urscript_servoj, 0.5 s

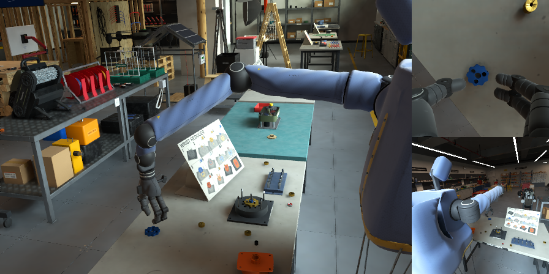R joints 97 10 -122 66 -65 19 1, 935 -41 72, -2 -1 -100, -84 54 1, 53, tips 0 -39 164, 15 37 165, -15 37 165. Torso joints 778. Base. Camera 282 1134 871, 31 -89 -33, -95 -31 -5
servoj([1.6969, 0.1708, -2.1273, 1.1532, -1.1341, 0.3272, 0.0197])
rq_move(166)
set_thumb([0.000, -0.039, 0.164])
set_index([0.015, 0.037, 0.165])
set_middle([-0.015, 0.037, 0.165])
set_torso([0.778])
set_base([0.000, 0.000, 0.0000])

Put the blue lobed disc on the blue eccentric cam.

servoj([1.6712, 0.1544, -2.1333, 1.1170, -1.1147, 0.3102, 0.0120])
set_index([0.015, 0.038, 0.165])
set_middle([-0.015, 0.038, 0.165])
set_base([0.000, 0.000, 0.0006])
